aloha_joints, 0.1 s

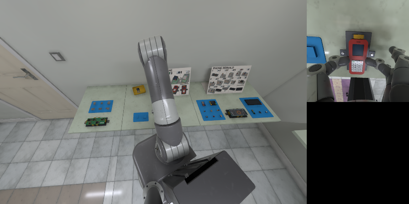R joints 9 43 -18 133 62 15 23, 389 -159 43, 0 0 -100, -42 -91 0, 39, tips 0 -33 159, 30 94 176, 0 29 161, -30 94 176. Torso joints 857. Base. Head -28 55. Camera 4 122 915, 51 -27 -82, -47 -88 0
[0.153, 0.752, -0.307, 2.318, 1.091, 0.264, 0.406, 0.25, 0.000, -0.033, 0.159, 0.030, 0.094, 0.176, 0.000, 0.029, 0.161, -0.030, 0.094, 0.176, 0.857, 0.000, 0.000, 0.000, -0.489, 0.959]

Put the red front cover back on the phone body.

[0.149, 0.746, -0.312, 2.320, 1.085, 0.268, 0.409, 0.16, 0.000, -0.030, 0.158, 0.030, 0.094, 0.176, 0.000, 0.024, 0.159, -0.030, 0.095, 0.176, 0.857, 0.000, 0.000, 0.000, -0.489, 0.959]
